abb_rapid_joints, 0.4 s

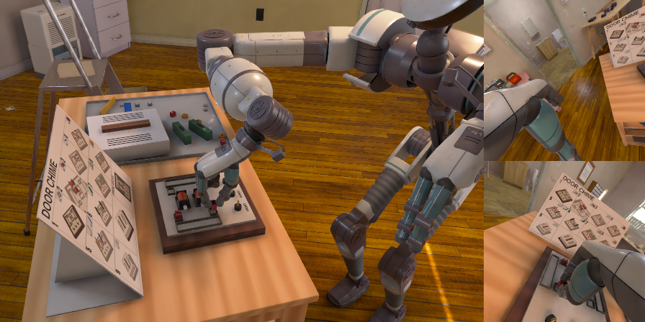R joints 118 46 -88 121 44 -98 99, 725 -156 71, 7 -3 -100, 89 -45 8, 0, tips 21 43 153, 24 71 155, 9 56 79. L joints 128 70 -65 129 76 -94 61, 617 291 294, 0 0 -100, -100 -9 0, 119, tips 22 14 152, 30 -130 154, 6 -130 154. Torso joints 316. Base. Camera 1180 470 732, -54 -62 -57, -78 63 5
T_ROB_R: MoveAbsJ [118.2,46.3,-87.9,121.3,44.0,-97.8,98.7], vmax, fine, tool0;
T_ROB_R: g_MoveTo 0.3;
T_ROB_R: Set_thumb [21.5,42.5,152.9];
T_ROB_R: Set_index [24.2,70.5,155.0];
T_ROB_R: Set_middle [8.8,55.9,78.7];
T_ROB_L: MoveAbsJ [128.1,70.3,-65.2,129.3,75.7,-93.9,60.5], vmax, fine, tool0;
T_ROB_L: g_MoveTo 119.0;
T_ROB_L: Set_thumb [21.5,13.6,151.9];
T_ROB_L: Set_index [29.9,-129.6,153.6];
T_ROB_L: Set_middle [5.8,-130.2,154.5];
Set_torso [316.0];
Set_base [0.0,0.0,0.0];

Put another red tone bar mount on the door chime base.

T_ROB_R: MoveAbsJ [117.5,46.1,-89.2,120.7,43.0,-96.7,99.7], vmax, fine, tool0;
T_ROB_R: Set_thumb [23.2,53.7,149.9];
T_ROB_R: Set_index [26.3,59.1,151.4];
T_ROB_R: Set_middle [8.8,55.9,78.5];
T_ROB_L: MoveAbsJ [128.0,70.3,-65.3,129.3,75.5,-93.8,60.6], vmax, fine, tool0;
Set_torso [317.2];
